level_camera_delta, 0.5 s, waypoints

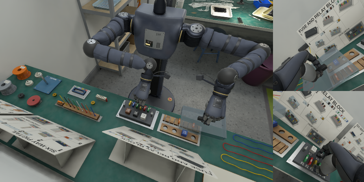R 34 690 451, 0 100 -1, -37 -1 -93, 21, tips 15 22 124, 15 72 125, 7 43 74, -10 40 66, -21 39 59. L 315 631 320, -2 100 -3, 38 3 93, 8, tips 14 -33 124, 18 -56 126, 6 -56 125, -10 -43 56, -22 -42 51. Base. Camera 796, -1 79 62, 100 2 0

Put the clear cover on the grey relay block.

R415460539500500500499t500500500i500500500m500500500r500500500l500500500 L425498527501505501492t503472489i501518492m500508496r500501500l500500500 B500500500
